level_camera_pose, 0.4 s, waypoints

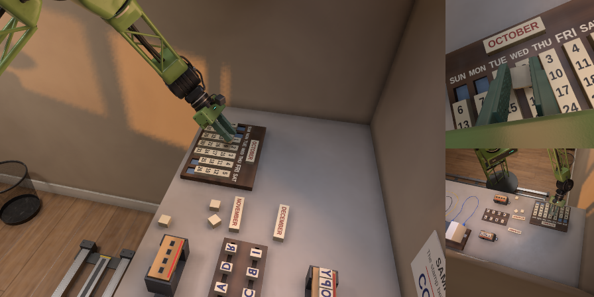R 33 637 816, 65 71 -27, -38 -1 -93, 25. Base. Camera 702, 0 64 77, 100 0 0
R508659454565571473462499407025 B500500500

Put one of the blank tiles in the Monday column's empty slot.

R517661471568571483476500403015
